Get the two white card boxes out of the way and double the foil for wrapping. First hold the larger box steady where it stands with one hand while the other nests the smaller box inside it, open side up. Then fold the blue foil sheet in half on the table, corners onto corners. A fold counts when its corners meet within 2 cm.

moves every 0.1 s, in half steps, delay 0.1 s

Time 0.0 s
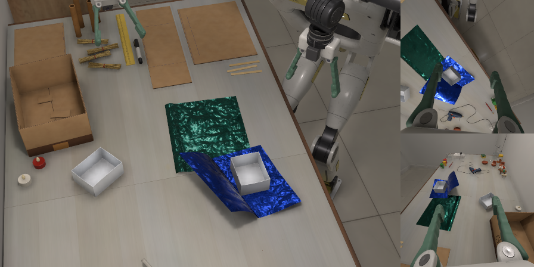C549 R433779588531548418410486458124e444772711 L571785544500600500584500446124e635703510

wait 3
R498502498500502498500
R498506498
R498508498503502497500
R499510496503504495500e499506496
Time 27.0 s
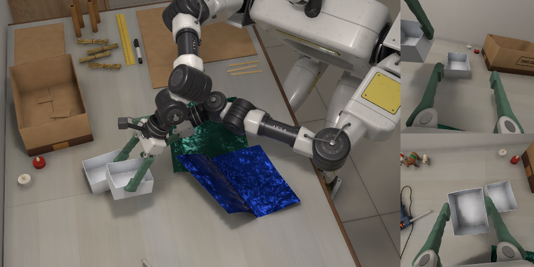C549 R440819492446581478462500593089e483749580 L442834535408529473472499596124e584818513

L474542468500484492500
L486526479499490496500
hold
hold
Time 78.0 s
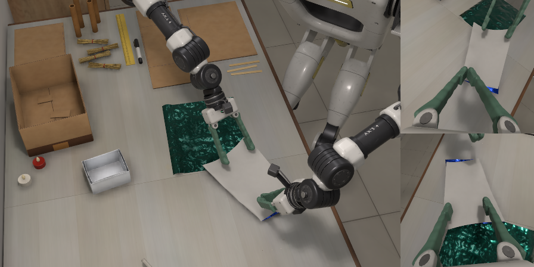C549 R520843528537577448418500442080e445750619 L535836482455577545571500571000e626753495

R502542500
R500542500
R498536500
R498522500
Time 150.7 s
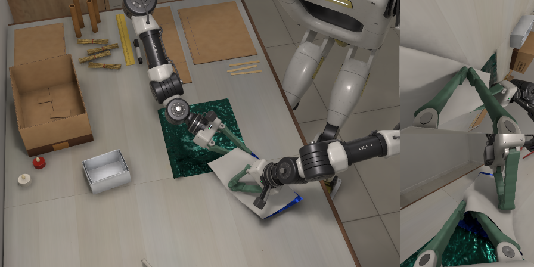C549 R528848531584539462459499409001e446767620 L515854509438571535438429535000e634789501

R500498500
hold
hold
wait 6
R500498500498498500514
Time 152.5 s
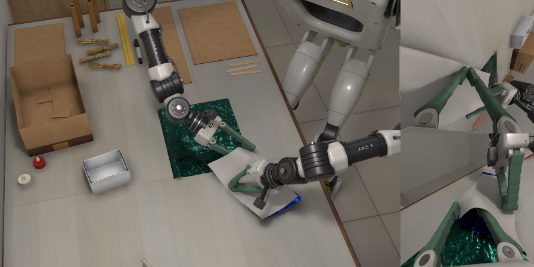C549 R529848533584539462460499409040e445767620 L515855509438571534438429535000e634789501

R505502513
R502500511
R487494511
R472488514e486494528
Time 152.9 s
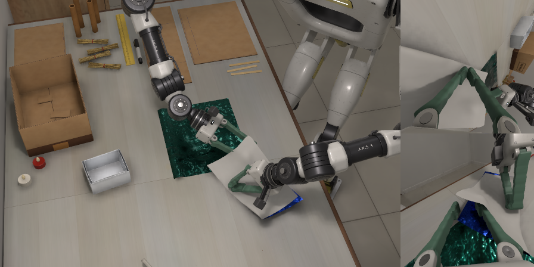C549 R530848536584539462460499409040e444766622 L515855509438571534438429535000e634789501

R464484516e482496537
R461482518e482490537
R459482518
R460480516 L500500500
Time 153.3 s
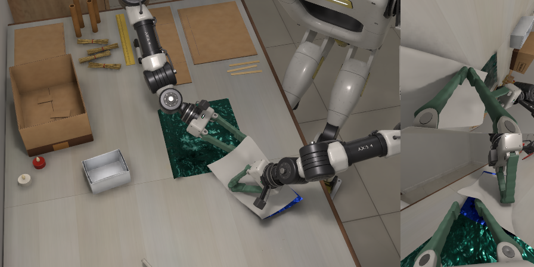C549 R523845539584539462459499409040e441765629 L515855509438571534438429535000e634789501

R464484515 L500484498
R470486514 L499464496
R482494508 L497448487
R495498503 L496440481
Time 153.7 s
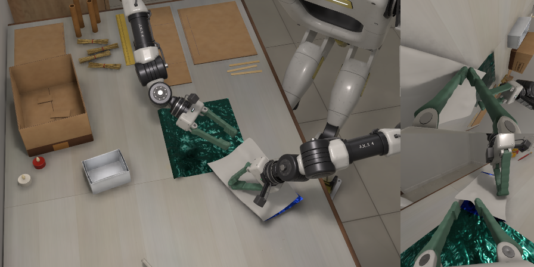C549 R515841543584539462459499409040e438762634 L515850508438571534438430535000e634788500

R500500500 L495444476
L495452478
L496472489
hold
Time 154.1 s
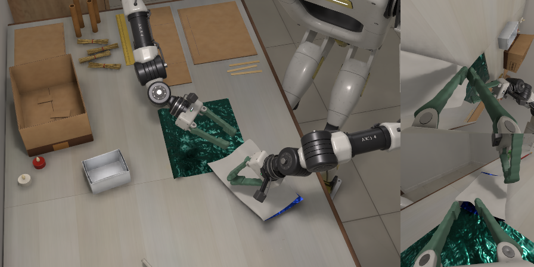C549 R515841543584539462460499409040e438761635 L514839504438571534438429535000e633781498

hold
hold
hold
L500500500
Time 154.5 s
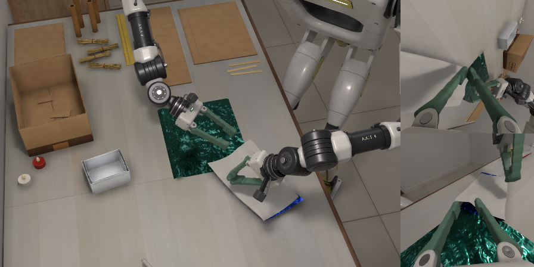C549 R515841543584539462460499408040e438761635 L514838504438571534438429535000e632780498

R500500500504502499500
R500502500511504496500
R502502502520506492500
R502502502527508490500
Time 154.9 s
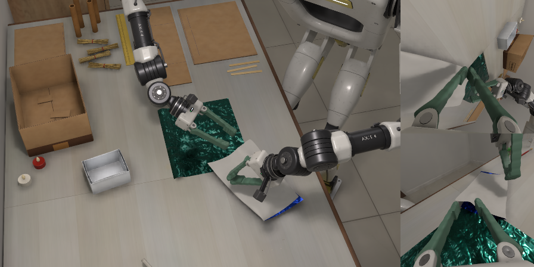C549 R515841543584539463458503409040e438761635 L514838504438571534438429535000e632780498

R502502502531510489500
R503504505533510489500
R503504505533508489500
R502504502534508487500
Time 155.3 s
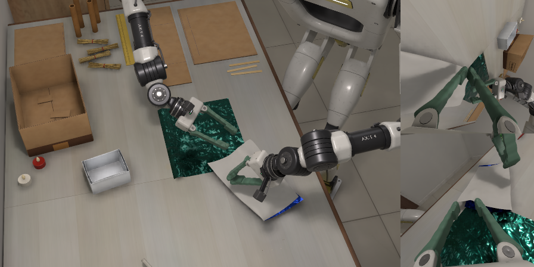C549 R515841544585541466453529417040e438762634 L514838504438571534438429535000e632780498

R502504502534510487500
R503502503533510489500
R503502503533510489497
R503504503533510489500
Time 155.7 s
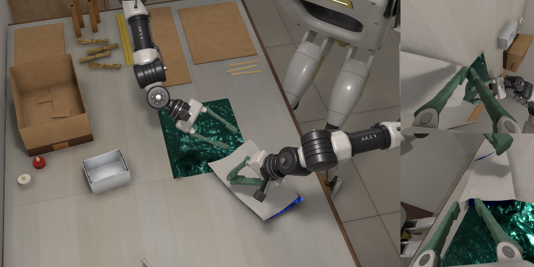C549 R516842544586541470452550428040e439764633 L514838504438571534438430535000e632780498

R502504502531510489500
R502502502531510489500
R502502502533510489500
R503504503534510487500
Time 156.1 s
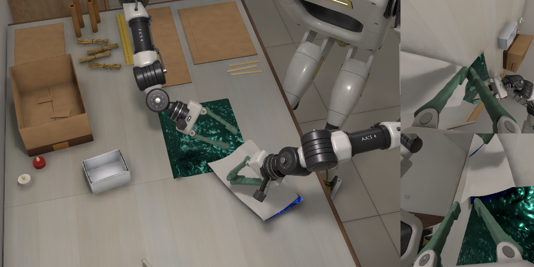C549 R516843545588540473452570447037e439766633 L514838504438571534438429535000e632780498

R502504502534510487500e505506489
R502502502531508489500
R503502503531508489500
R505502503533510489500
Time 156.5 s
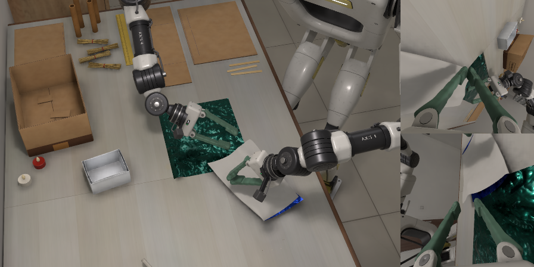C549 R517843545590538477456585470037e440768631 L514838504438571534438429535000e632780498

R505504503533510489500
R506502501533510489500
R510504500529508490497
R517504498523506491500
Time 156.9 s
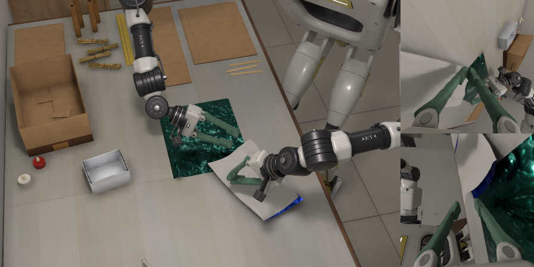C549 R518844546591535480463593498037e441771630 L514838504438571534438429535000e632780498

R528504496513504495500
R539504492507502497500
R545504490
R545504490
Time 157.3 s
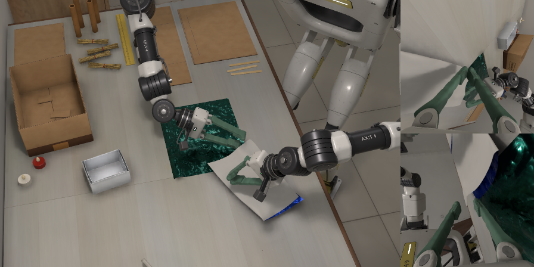C549 R523845545592534481467594507034e443774628 L514838504438571534438430535000e632780498

R543502491 L505502505
R543504491 L513508513
R532502493 L520512521
R515502497 L521512525e529510500
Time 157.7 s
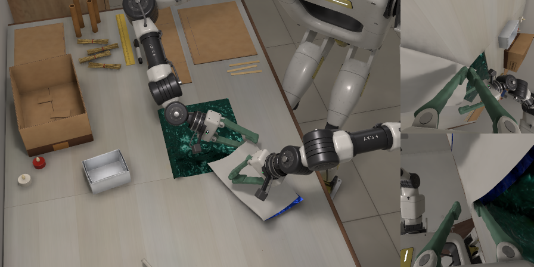C549 R534846542592534481467594507034e445777625 L516839506438571534438430535000e634781498

R502500500500502500487 L519512525
R498502502 L521512525
R500504500500500500474 L521514525
L520510521
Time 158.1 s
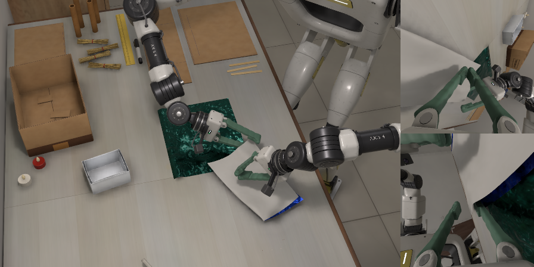C549 R535846542592534480467594508034e446778625 L520842511438571534438430535000e640784498

L515508516
L506504510
hold
R500502500
